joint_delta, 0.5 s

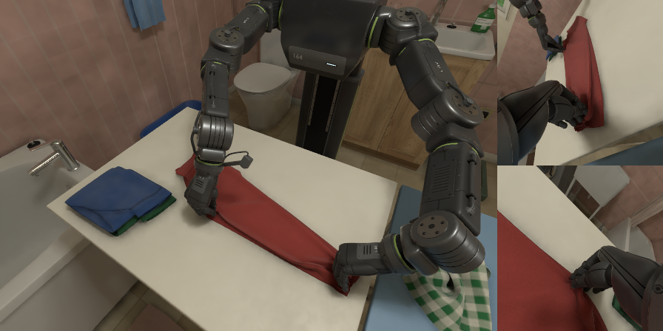R joints 86 -3 -106 36 82 -56 43, 683 6 23, -17 0 -98, 98 5 -17, 0, tips 12 34 106, 20 43 106, 2 41 107, -11 39 103, -23 40 92. L joints 70 37 -63 36 106 -74 -92, 647 331 15, 17 3 -99, -21 98 0, 0, tips 11 -48 102, 19 -40 105, 3 -38 105, -11 -38 102, -24 -40 92. Torso joints 640. Base. Camera 923 292 540, -57 -41 -71, -57 82 -2

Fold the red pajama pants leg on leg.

R501501500502500500501500t502521492i497489496m501494497r500500500l499500500 L479576505636497511568500t504484492i496511495m501505497r500500500l500499500 B500500500
